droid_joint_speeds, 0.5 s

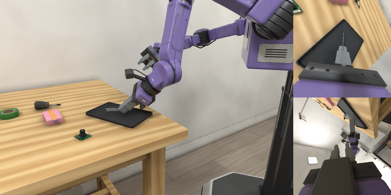R joints 75 21 89 83 -15 -26 51, 534 155 151, 6 98 -17, -65 -9 -75, 22. L joints 124 -7 -27 121 -50 60 -135, 533 363 29, 74 -2 -67, 27 -91 32, 0. Torso joints 704. Camera 220 990 309, 32 -89 -33, -94 -34 0

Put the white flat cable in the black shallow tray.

[0.00, 0.00, 0.00, 0.00, 0.00, 0.00, 0.00, 0.77, 0.01, -0.01, 0.00, 0.00, 0.00, -0.01, 0.01, 0.81, 0.000]
